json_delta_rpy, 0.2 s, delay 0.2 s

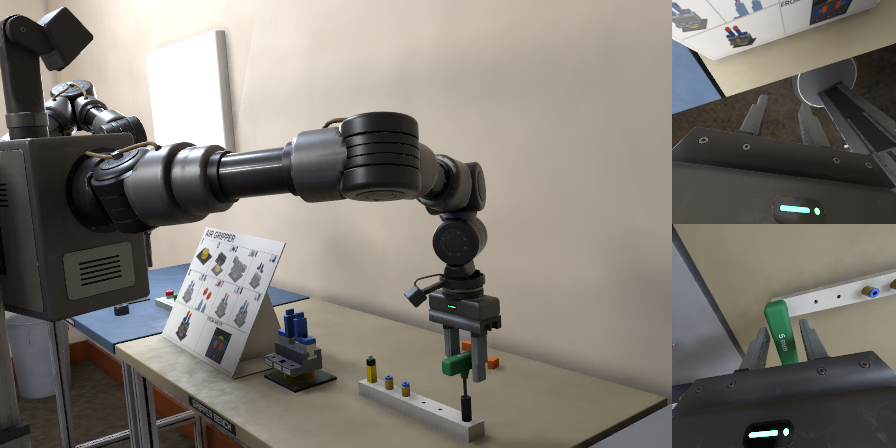R 403 -601 109, 0 0 -100, 25 97 0, 42. L 370 183 227, 0 0 -100, -71 -70 0, 44. Base. Camera -523 -1140 500, 76 64 -14, 64 -77 -7

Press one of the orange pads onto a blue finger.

{"right": {"position": {"x": 2.9, "y": 1.2, "z": 27.5}, "rotation": {"roll": 0.1, "pitch": 0.0, "yaw": 0.2}, "grip": 0.36}}
